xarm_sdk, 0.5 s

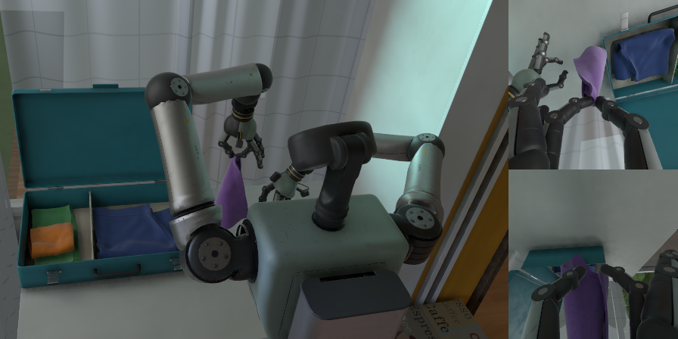R 548 -59 208, -1 54 -84, -100 -2 0, 22, tips 0 -21 145, 23 99 133, 0 19 147, -23 103 128. L 559 53 417, 14 -1 -99, 34 94 4, 0, tips 0 11 143, 23 -77 145, 0 -7 144, -23 -78 145. Base. Camera -670 447 1320, 76 -28 -59, -26 -96 13
right.set_servo_cartesian([547.8, -59.4, 208.0, 179.9, 32.5, -89.0])
right.set_gripper_position(146)
right.move_thumb(0.0, -20.5, 144.6)
right.move_index(23.0, 98.5, 132.7)
right.move_middle(0.0, 18.8, 146.7)
right.move_ring(-23.0, 103.4, 128.5)
left.set_servo_cartesian([558.8, 52.8, 417.4, 177.8, 7.5, 159.9])
left.set_gripper_position(1)
left.move_thumb(0.0, 10.7, 142.9)
left.move_index(23.0, -77.4, 145.4)
left.move_middle(0.0, -7.0, 143.9)
left.move_ring(-23.0, -77.8, 144.8)
base.move(0.0, 0.0, 0.0)

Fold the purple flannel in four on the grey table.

right.set_servo_cartesian([533.0, -20.2, 204.9, 179.7, 38.4, -86.1])
right.set_gripper_position(151)
right.move_thumb(0.0, -20.8, 145.0)
right.move_index(23.0, 102.8, 128.8)
right.move_middle(0.0, 19.3, 147.0)
right.move_ring(-23.0, 102.3, 128.7)
left.set_servo_cartesian([558.8, 52.9, 417.5, 177.9, 7.5, 159.9])
left.set_gripper_position(0)
left.move_thumb(0.0, -12.2, 130.0)
left.move_index(23.0, -77.2, 145.6)
left.move_middle(0.0, 25.1, 122.3)
left.move_ring(-23.0, -77.7, 144.7)
base.move(-0.2, 0.0, 0.0)
